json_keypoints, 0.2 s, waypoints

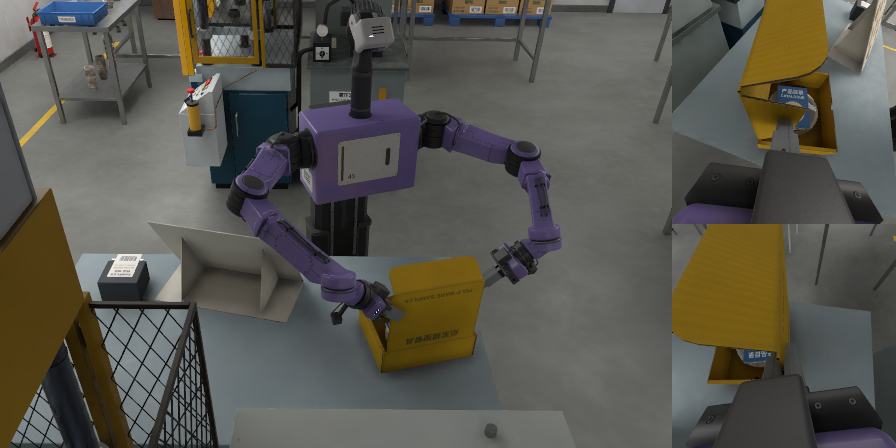R 603 -118 1036, 0 76 -65, 100 2 3, 8. L 582 128 1039, -11 -76 -64, -99 14 1, 0. Base. Camera 1566 -654 2047, -77 30 -56, 35 94 1
{"right": {"points": [603.3, -208.7, 1113.8, 589.4, -117.9, 1035.4, 617.0, -117.2, 1036.2]}, "left": {"points": [595.4, 219.7, 1116.1, 571.7, 129.9, 1039.5, 591.5, 127.1, 1039.3]}, "base": [0.0, 0.0, 0.000]}

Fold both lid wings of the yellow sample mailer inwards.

{"right": {"points": [604.1, -209.7, 1113.9, 591.8, -118.7, 1035.6, 616.2, -118.1, 1036.4]}, "left": {"points": [600.6, 240.4, 1115.9, 576.7, 150.7, 1039.3, 596.5, 147.9, 1039.0]}}
